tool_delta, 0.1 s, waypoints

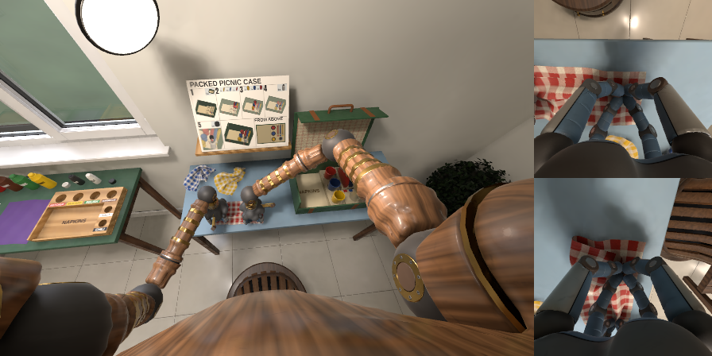R -78 990 362, 0 100 0, -62 0 -78, 7, tips 0 -14 175, 12 -1 173, -1 13 174, -13 0 174. L -267 991 365, 0 100 0, -63 0 -78, 5, tips 0 13 174, 11 2 173, -1 -11 173, -10 -1 172. Base. Camera 1005, 0 84 54, 100 0 0

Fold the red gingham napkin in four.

R500500492500500500493t500522484i470501476m501468475r532500475 L500500492500500502495t500479485i471498476m501530477r528501478 B500500500
